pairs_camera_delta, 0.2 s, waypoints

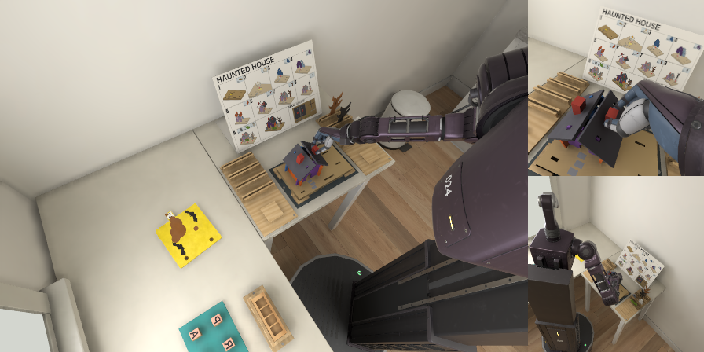R 177 -93 972, -43 64 64, -50 -76 42, 5, tips 14 26 104, 13 50 105, 5 38 53, -8 35 47, -18 35 42. Base. Camera 921, 3 -51 -86

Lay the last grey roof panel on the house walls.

position x=-4 y=+4 z=+2 rotation rx=-0.4 ry=-1.9 rz=-1.0 grip=-5 thumb thumb_x=+6 thumb_y=+37 thumb_z=-21 index index_x=+8 index_y=-35 index_z=-23 middle middle_x=+0 middle_y=+0 middle_z=+0 ring ring_x=+0 ring_y=-1 ring_z=+1 little little_x=+0 little_y=+0 little_z=+0 | base forward=+0 left=+0 turn_left=+0.0
